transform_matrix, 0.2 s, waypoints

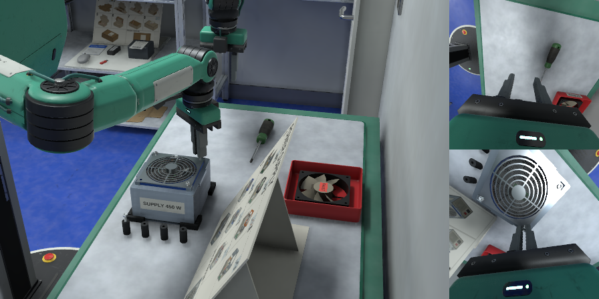R 557 -81 129, 1 1 -100, -74 68 -1, 8. L 552 185 198, 0 0 -100, 100 0 0, 42. Base. Camera 859 -1146 795, -19 84 -52, 98 22 0
right matrix: -0.675 -0.737 0.012 0.557 -0.737 0.676 0.005 -0.081 -0.012 -0.005 -1.000 0.129; gripper: 0.008
left matrix: -0.003 1.000 0.000 0.552 1.000 0.003 -0.002 0.185 -0.002 0.000 -1.000 0.198; gripper: 0.042
base: 0.000 0.000 0.000

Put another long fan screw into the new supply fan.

right matrix: -0.675 -0.737 0.012 0.558 -0.737 0.675 0.005 -0.081 -0.012 -0.006 -1.000 0.120; gripper: 0.000
left matrix: -0.007 1.000 0.000 0.552 1.000 0.007 -0.001 0.185 -0.001 0.000 -1.000 0.198
